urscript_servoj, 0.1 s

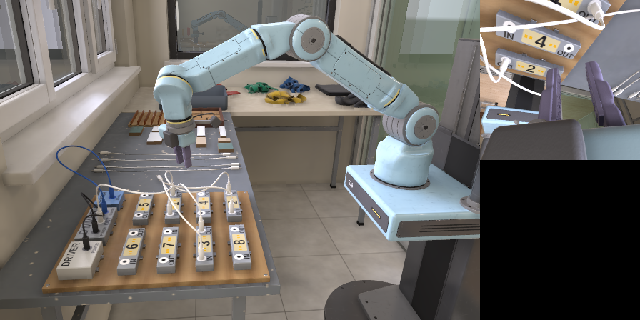R joints -10 52 -3 65 -26 84 -52, 681 80 141, -11 -9 -99, 60 -80 1, 26. Torso joints 468. Camera 641 968 500, -10 -92 -37, -99 10 2
servoj([-0.1724, 0.9021, -0.0451, 1.1299, -0.4613, 1.4584, -0.9057])
rq_move(165)
set_torso([0.468])

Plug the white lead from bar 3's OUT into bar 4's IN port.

servoj([-0.1655, 1.0006, -0.0806, 0.9545, -0.6772, 1.7039, -1.2350])
